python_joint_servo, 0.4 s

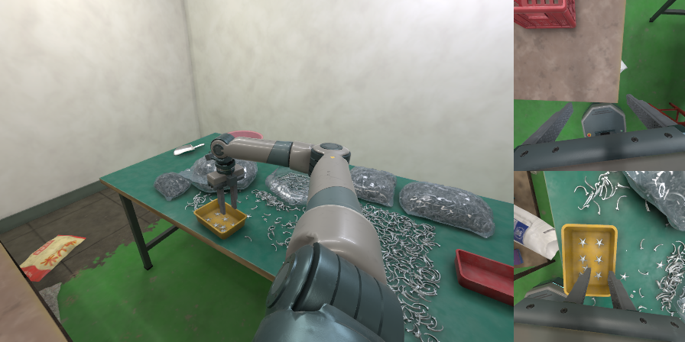R joints 23 85 -24 91 86 -89 29, 458 -683 73, 0 0 -100, -43 -90 0, 41. L joints 107 10 -89 81 106 -96 72, 616 -32 281, 0 0 -100, 0 -100 0, 128. Torso joints 606. Camera 90 -87 609, 34 -81 -47, -92 -39 0
right.servo_j([0.409, 1.491, -0.420, 1.589, 1.494, -1.559, 0.498])
right.gripper.move(0.041)
left.servo_j([1.866, 0.167, -1.556, 1.406, 1.847, -1.678, 1.258])
left.gripper.move(0.128)
torso.move(0.606)

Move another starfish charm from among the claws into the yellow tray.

right.servo_j([0.341, 1.575, -0.448, 1.435, 1.584, -1.462, 0.644])
